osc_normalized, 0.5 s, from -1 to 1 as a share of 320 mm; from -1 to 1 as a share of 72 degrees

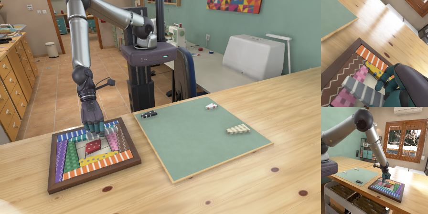R 476 -350 58, 0 -1 -100, 100 2 0, 17, tips 17 24 107, 17 68 108, 6 45 62, -10 43 56, -22 42 51. Base. Camera 1135 -361 536, -79 33 -51, 40 92 -3

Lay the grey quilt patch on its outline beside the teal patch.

[-0.052, -0.110, -0.040, 0.001, -0.006, 0.017, 0.96, 0.000, 0.000, 0.000, 0.000, 0.000, 0.000, 0.000, 0.000, 0.000, 0.000, 0.000, 0.000, 0.000, 0.000, 0.000, 0.000, 0.000, 0.000]
